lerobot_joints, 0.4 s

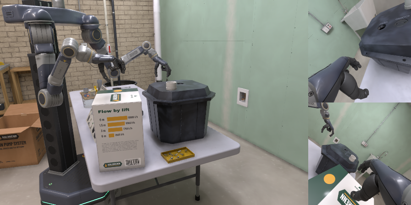R joints 44 13 -26 127 55 -91 -33, 420 -141 935, 30 29 -91, 66 63 42, 67, tips 15 6 125, 24 88 125, 7 87 125, -10 40 66, -21 39 59. L joints 70 36 -37 91 39 -85 -22, 473 458 834, 0 -1 -100, -100 -2 0, 68, tips 15 -5 124, 23 -89 125, 6 -88 125, -10 -40 66, -21 -38 59. Torso joints 513. Base. Camera 953 -1107 1107, -32 91 -28, 95 32 -4
{"right_j1.pos": 43.5, "right_j2.pos": 13.1, "right_j3.pos": -26.4, "right_j4.pos": 127.2, "right_j5.pos": 55.0, "right_j6.pos": -90.9, "right_j7.pos": -32.6, "right_grip.pos": 70, "right_thumb_x.pos": 15.0, "right_thumb_y.pos": 5.7, "right_thumb_z.pos": 124.6, "right_index_x.pos": 23.9, "right_index_y.pos": 87.7, "right_index_z.pos": 125.5, "right_middle_x.pos": 6.6, "right_middle_y.pos": 87.3, "right_middle_z.pos": 124.7, "right_ring_x.pos": -9.9, "right_ring_y.pos": 40.0, "right_ring_z.pos": 66.5, "right_little_x.pos": -21.0, "right_little_y.pos": 38.5, "right_little_z.pos": 59.2, "left_j1.pos": 70.0, "left_j2.pos": 36.0, "left_j3.pos": -37.4, "left_j4.pos": 91.1, "left_j5.pos": 39.3, "left_j6.pos": -84.5, "left_j7.pos": -21.8, "left_grip.pos": 71, "left_thumb_x.pos": 15.0, "left_thumb_y.pos": -5.1, "left_thumb_z.pos": 124.0, "left_index_x.pos": 23.2, "left_index_y.pos": -88.5, "left_index_z.pos": 125.3, "left_middle_x.pos": 6.4, "left_middle_y.pos": -88.2, "left_middle_z.pos": 125.0, "left_ring_x.pos": -10.1, "left_ring_y.pos": -40.4, "left_ring_z.pos": 66.3, "left_little_x.pos": -21.0, "left_little_y.pos": -38.4, "left_little_z.pos": 59.2, "t1.pos": 513.0, "forward.pos": 0.0, "left.pos": 0.0, "turn_left.pos": 0.0}

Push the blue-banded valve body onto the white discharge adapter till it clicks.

{"right_j1.pos": 43.5, "right_j2.pos": 13.2, "right_j3.pos": -26.4, "right_j4.pos": 127.3, "right_j5.pos": 55.0, "right_j6.pos": -91.0, "right_j7.pos": -32.5, "right_grip.pos": 70, "right_thumb_x.pos": 15.9, "right_thumb_y.pos": 4.9, "right_thumb_z.pos": 123.8, "right_index_x.pos": 23.9, "right_index_y.pos": 87.4, "right_index_z.pos": 126.0, "right_middle_x.pos": 6.1, "right_middle_y.pos": 87.2, "right_middle_z.pos": 124.4, "right_ring_x.pos": -10.0, "right_ring_y.pos": 40.0, "right_ring_z.pos": 66.2, "right_little_x.pos": -20.7, "right_little_y.pos": 38.6, "right_little_z.pos": 59.2, "left_j1.pos": 76.3, "left_j2.pos": 35.1, "left_j3.pos": -34.9, "left_j4.pos": 87.6, "left_j5.pos": 33.1, "left_j6.pos": -80.4, "left_j7.pos": -17.2, "left_grip.pos": 71, "left_thumb_x.pos": 15.6, "left_thumb_y.pos": -5.2, "left_thumb_z.pos": 123.8, "left_index_x.pos": 23.2, "left_index_y.pos": -89.2, "left_index_z.pos": 125.2, "left_middle_x.pos": 6.4, "left_middle_y.pos": -88.3, "left_middle_z.pos": 125.0, "left_ring_x.pos": -10.3, "left_ring_y.pos": -40.1, "left_ring_z.pos": 66.1, "left_little_x.pos": -20.5, "left_little_y.pos": -38.5, "left_little_z.pos": 59.3, "t1.pos": 512.4, "forward.pos": -0.2, "left.pos": 0.2, "turn_left.pos": 0.0}
